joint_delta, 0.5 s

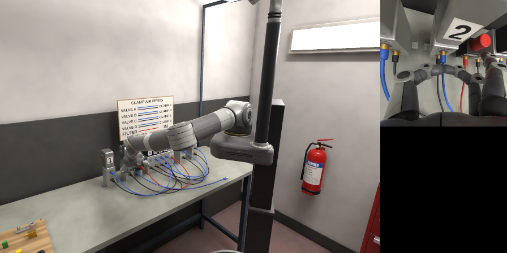R joints -68 94 -70 101 68 42 85, 666 34 101, 37 -49 -79, -52 -81 26, 0, tips 0 -12 158, 30 94 176, 0 8 162, -30 94 176. Torso joints 989. Base. Camera -36 1106 720, 29 -92 -27, -95 -30 2

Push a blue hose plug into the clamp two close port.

R492501500503495502508501t500516489i500494502m500472479r500494502 B500500499
